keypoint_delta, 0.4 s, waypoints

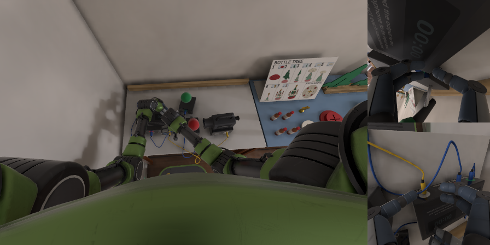R -91 905 291, -41 91 -5, -91 -41 -7, 40, tips 0 -29 129, 12 28 131, -12 28 131. L -104 909 445, 53 85 2, -37 21 90, 13, tips 0 16 129, 12 -15 130, -12 -15 131. Base. Camera 984, 0 93 37, 100 0 0

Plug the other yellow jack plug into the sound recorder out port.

R488526504504503501496499500t500499500i500502500m500502500 L502512500494504513508494478t500519509i500500500m500500500
